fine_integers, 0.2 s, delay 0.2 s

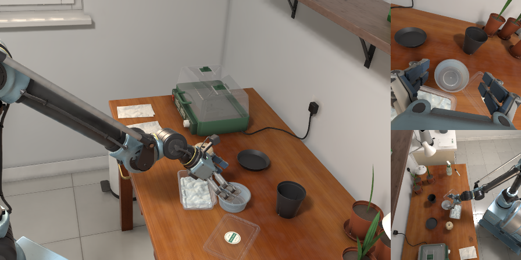R 705 529 98, 60 48 -64, 63 -77 1, 120. Camera 1006 -449 940, -34 77 -55, 89 45 8
70499,52858,9838,-24644,-8891,-11598,11991

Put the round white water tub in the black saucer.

71711,54491,6186,-24579,-8989,-11556,11987
